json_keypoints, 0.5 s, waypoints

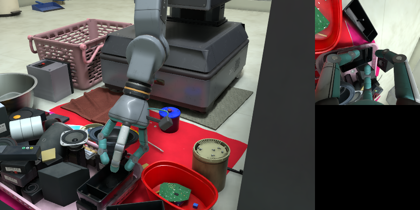R 742 212 142, 53 -1 -85, 71 -53 46, 44, tips 0 -30 147, 26 15 146, -26 15 146. Camera 1149 551 562, -77 -44 -47, -50 87 0
{"arm": {"points": [677.7, 213.5, 243.8, 719.1, 228.8, 127.7, 764.4, 194.8, 156.9], "thumb": [0.0, -30.1, 146.9], "index": [25.8, 14.7, 146.4], "middle": [-25.9, 14.6, 146.4]}}

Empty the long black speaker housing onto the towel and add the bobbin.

{"arm": {"points": [681.3, 215.1, 228.4, 723.7, 228.4, 112.4, 769.0, 194.8, 142.9], "thumb": [0.0, -30.3, 146.9], "index": [26.1, 14.8, 146.4], "middle": [-26.2, 14.7, 146.5]}}
